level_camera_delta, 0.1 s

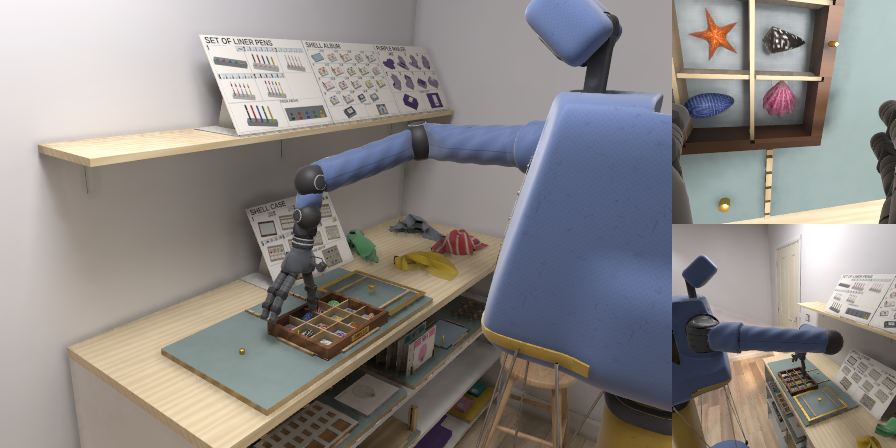R -100 684 1361, -14 98 -16, -60 -21 -77, 152, tips 0 -93 176, 15 90 178, -15 90 178. Base. Camera 772, 1 30 95, 100 -3 0

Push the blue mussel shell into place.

R495500494500500500499t500501500i500500500m500500500 B500500500
